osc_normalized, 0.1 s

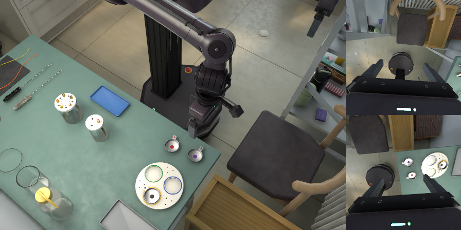R 410 -487 1066, 0 0 -100, -1 -100 0, 110. L 531 -7 1146, 0 0 -100, 0 -100 0, 110. Camera 603 -897 1853, -30 41 -86, 81 59 -1

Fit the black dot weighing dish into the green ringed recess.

[-0.015, -0.100, -0.041, -0.008, -0.002, -0.037, -0.27, 0.000, 0.000, 0.000, 0.000, 0.000, 0.000, -1.00]
